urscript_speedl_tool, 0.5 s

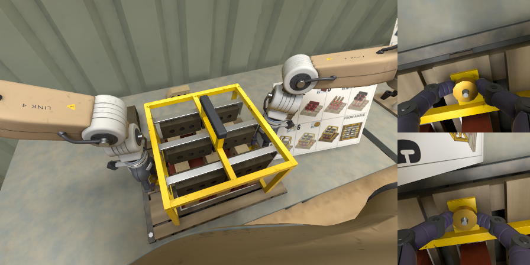R 211 540 335, -7 100 -2, 10 -1 -99, 22, tips 0 -19 145, 0 20 146. L -152 543 212, 6 100 1, -13 0 99, 21, tips 0 21 145, 0 -17 144. Base. Camera 612, 0 80 60, 100 0 0

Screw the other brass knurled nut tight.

speedl(in_tool([0.002, -0.001, 0.001, 0.00, 0.01, 2.23]), a=5) # right
rq_move(238) # right
set_thumb([0.000, -0.008, 0.003]) # right
set_index([0.000, 0.014, 0.005]) # right
speedl(in_tool([0.000, 0.001, 0.000, 0.00, 0.00, 2.24]), a=5) # left
rq_move(242) # left
set_thumb([0.000, 0.005, 0.004]) # left
set_index([0.000, -0.002, 0.001]) # left
set_base([0.000, 0.000, 0.000])
